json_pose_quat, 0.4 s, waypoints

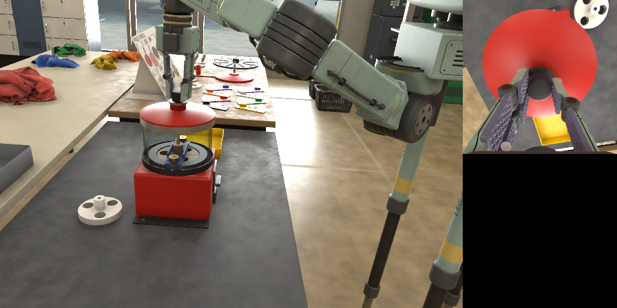R 713 -83 304, 0 0 -100, 97 -23 0, 28. Base. Camera 568 794 554, 1 -91 -42, -100 -4 6
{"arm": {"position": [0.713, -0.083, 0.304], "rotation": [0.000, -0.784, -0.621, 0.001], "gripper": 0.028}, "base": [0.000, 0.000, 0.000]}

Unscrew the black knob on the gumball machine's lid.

{"arm": {"position": [0.713, -0.082, 0.305], "rotation": [0.000, -0.750, -0.662, 0.001], "gripper": 0.043}}
